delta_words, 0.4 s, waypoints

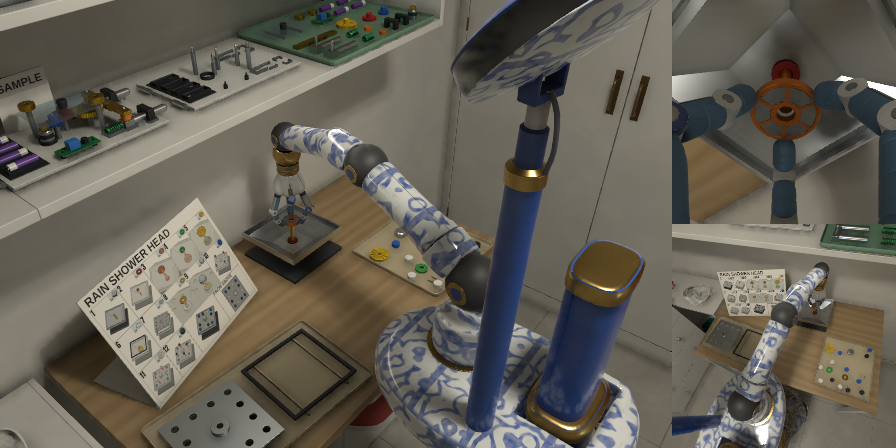R -142 990 1400, 0 100 0, -93 0 38, 45, tips 0 -30 146, 28 15 146, -26 15 146. Base. Camera 1118, -1 59 81, 100 2 0

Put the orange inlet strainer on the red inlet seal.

R down 43 tipaway 1 close 15t500504499i495498499m505497498 B500500500
